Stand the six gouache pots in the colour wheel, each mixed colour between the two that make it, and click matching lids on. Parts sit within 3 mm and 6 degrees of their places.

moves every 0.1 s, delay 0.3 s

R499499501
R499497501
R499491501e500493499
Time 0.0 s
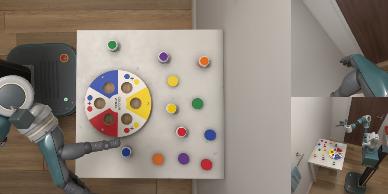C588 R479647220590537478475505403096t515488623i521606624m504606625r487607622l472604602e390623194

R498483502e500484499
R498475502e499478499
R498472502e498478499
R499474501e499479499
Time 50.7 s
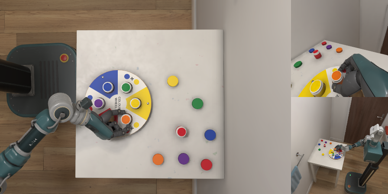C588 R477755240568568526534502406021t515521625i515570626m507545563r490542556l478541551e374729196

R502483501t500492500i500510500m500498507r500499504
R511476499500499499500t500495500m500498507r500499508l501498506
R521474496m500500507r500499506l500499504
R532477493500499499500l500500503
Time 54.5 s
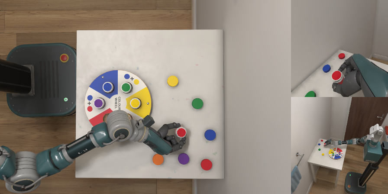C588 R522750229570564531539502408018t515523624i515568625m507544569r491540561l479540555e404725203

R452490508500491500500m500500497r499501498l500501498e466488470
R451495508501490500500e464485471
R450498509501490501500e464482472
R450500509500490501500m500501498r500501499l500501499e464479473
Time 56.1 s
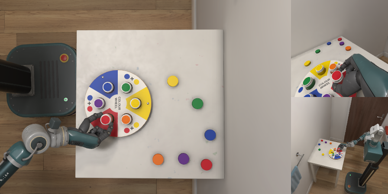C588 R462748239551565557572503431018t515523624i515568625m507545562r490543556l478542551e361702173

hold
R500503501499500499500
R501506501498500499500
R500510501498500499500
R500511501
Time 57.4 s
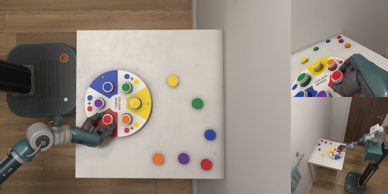C588 R462755240551565555572501431018t515523624i515568625m507545562r490543556l478542551e359708177

R500498501t500499500i500499500
Ri500501500
Rt500499500i499502500
R499498500t500499500i500502500
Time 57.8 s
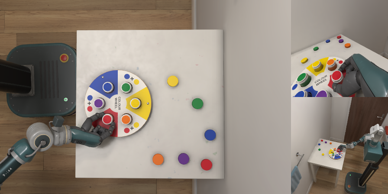C588 R462755240551565555572501431020t515522624i515568625m507545562r490543556l478542551e359708177

R499496500t500498500i500502500
R499490501t500492500i500509500m500499504r500498504l500499503e504491494
R502484502i500510500m500499506r500499504e508489492
R512478503500501500500m499501507r500498507l501498506e516493494
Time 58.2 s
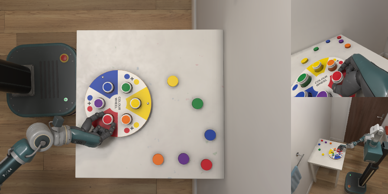C588 R462754239552565555572501431022t514520624i514571625m507545562r490543556l478542551e359708177

R523476505499502500500m499500506r500500504l500499503
R536481508499503501500m499500506r500500504l500500503
R544489510499504501500t501500500r500500502l500500502
R549495510499505501500r500500502e540528523
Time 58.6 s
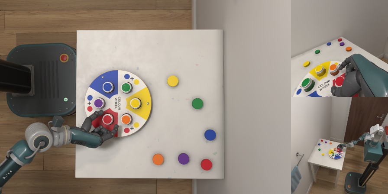C588 R465748240552565555572501430034t514513624i515580625m506545569r490541561l478540555e362705174

R549498509498505501500e541525525
R549499509498505501500r500499502l501500501e541521527
R548500510499505501500e540518529
R548499510499505501500e540514530
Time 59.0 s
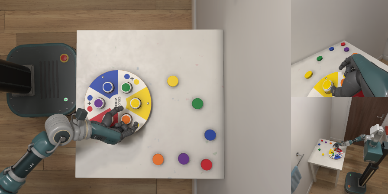C588 R483744243554567551568501426034t515513624i515581625m506544574r490541564l478540558e376714181

R548499510499505501500l500499501e540511530
R548499509499505501500e540507531
R548499510499505501500e540503531
R548499510499505501500
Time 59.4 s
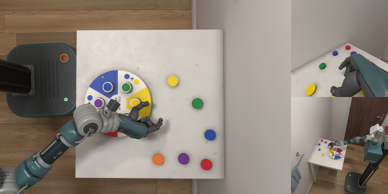C588 R503744246556569546563501422034t515513624i515581625m506544574r490540566l479540559e393722192

R547501510498505501500
R546508509498505501500
R542515508499504501500
R528523506499503500500e520496525
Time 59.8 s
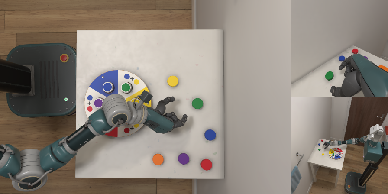C588 R523745250557571542558502418034t515513624i515581625m506544574r490540566l479539560e409723205

R514526503e509500515
R503523500e502503508
R499515500500501500500
R498507500
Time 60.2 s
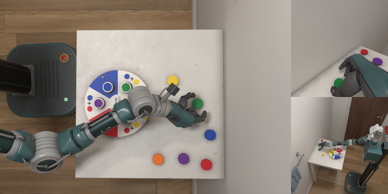C588 R538752253558572538554501416034t515513624i515581625m506544574r490540566l479539560e421722218

hold
hold
hold
R499505501t500505500i501495500
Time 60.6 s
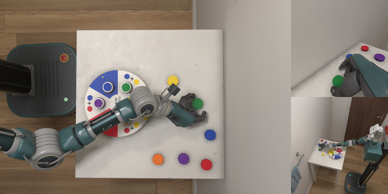C588 R538757252559572537553501415034t515513624i515581625m506544574r490540566l479539560e421723221

R499511502
R499513502i500495500
R499510502t500504500i500495500
Rt500504500i500495500
R499502500i500495500
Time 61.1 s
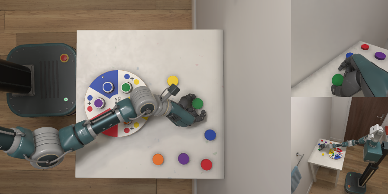C588 R538760253559572537553501415029t515517624i515577625m506544574r490540566l479539560e421723221

Rt500504500i500495500
R499500500t499504500i499495500
Rt499504500i499494500
Ri500496499
Rt500507499i501492498m500500498r500500498l500501498
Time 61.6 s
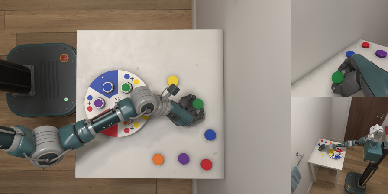C588 R538762253559572537553501415022t516521624i516572626m506544574r490540566l479539560e421724222

R498498501t501511498i502488497m501500497r500500497l501500497
R499493501t500511497l501501497
R497484501t500511498m500500497r500500497l501501497
R494474502500499500500t500507499i500493499m500500497r500500497l500500498
R484469504501496500500t501506499i500494499m500500497l500500498e495496481
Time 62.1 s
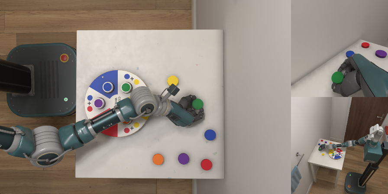C588 R538762253559572537553501415020t516521625i515570625m506544572r490540564l479539558e420724222

R470468507501493500500m500500497r500501498l500500498e486498473
R457475509500491500500e477501469
R450484511500489500500t500508499i501492499m500500498r499501498l500501499e471503469
R448492512501488500500t500509498i501491498m500500498l500501499e469502469
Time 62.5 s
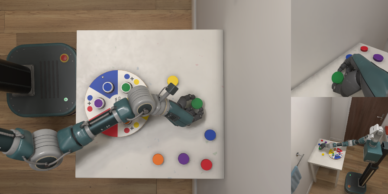C588 R534752254557572539555502417020t515522624i515570626m507544568r490540561l479540555e418723215

R447497512501488500500t500510498i501490498m500501498r500501498l500501498e467501470
R446499512501488500500t500511498i501489497m500501498r500501498e467499472
R446500513501488500500t501513498i502488497m500501498r500501498e467496473
R447500512501488500500e469493474
